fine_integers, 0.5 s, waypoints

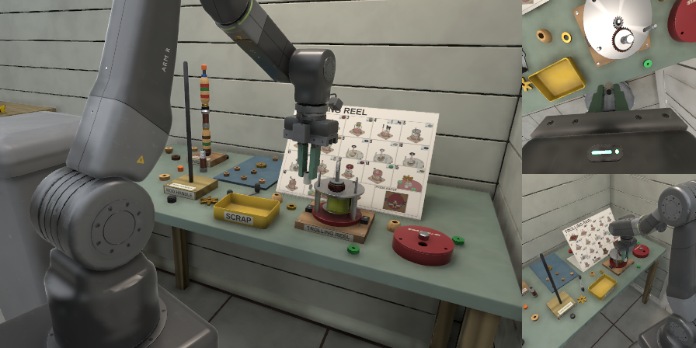R 520 -26 158, 0 0 -100, 2 -100 0, 17. Base. Camera -113 -454 417, 70 63 -33, 67 -74 2
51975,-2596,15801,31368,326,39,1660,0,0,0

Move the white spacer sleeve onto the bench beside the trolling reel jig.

49083,-1486,6099,31180,-3286,24,35,1,0,0
